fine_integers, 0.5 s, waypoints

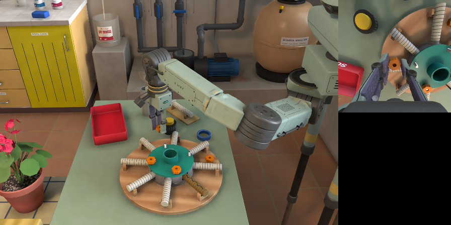R 713 37 110, 0 0 -100, -59 80 0, 26. Base. Camera 626 929 775, 5 -83 -56, -100 -4 -2
71277,3680,10981,9813,-29828,-36,2624,0,0,0

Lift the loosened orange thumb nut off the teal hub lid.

71652,2613,5396,5188,-31007,-34,2004,-4,-1,0
